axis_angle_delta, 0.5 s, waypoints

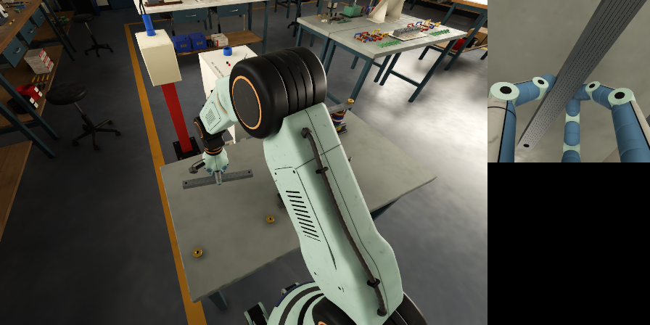R 511 74 77, 0 0 -100, 98 -21 0, 17, tips 0 -25 147, 6 10 142, -6 10 141. Base. Camera 44 178 709, 59 -27 -76, -42 -91 0

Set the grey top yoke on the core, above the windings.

position: -8.3 -11.4 8.8; rotation: 0.08 0.01 1.00 4.6; gripper: 1.4; thumb: 0.0 3.7 -2.3; index: -0.4 -2.6 -1.1; middle: 0.3 -2.6 -1.0
